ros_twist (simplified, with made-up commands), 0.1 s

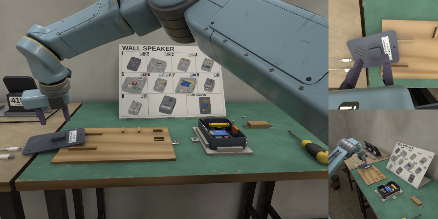R 688 321 880, 33 -10 -94, -3 -100 9, 48. Base. Camera 79 264 1091, 89 -34 -31, -35 -94 3

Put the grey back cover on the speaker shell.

twist: {linear: {x: 0.005, y: 0.012, z: -0.006}, angular: {x: 0.00, y: 0.00, z: 0.00}}
gripper: {position: 0.048}
cmd_vel: {linear: {x: 0.000, y: 0.000}, angular: {z: 0.00}}
